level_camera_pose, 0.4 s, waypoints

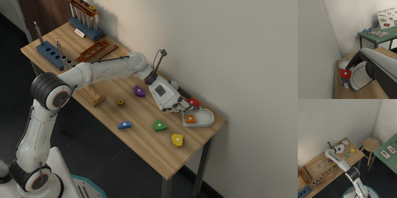R 170 1127 887, 71 68 19, 28 -3 -96, 20, tips 21 38 177, 21 95 178, 10 62 97, -14 58 87, -30 57 78. Base. Camera 1968, -1 78 62, 100 1 0
R543782472571568519528497404020t500500500i500500500m500500500r500500500l500500500 B500500500

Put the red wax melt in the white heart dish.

R542784472570569518528497404004t500503500i500497500m499500501r500500501l501499500
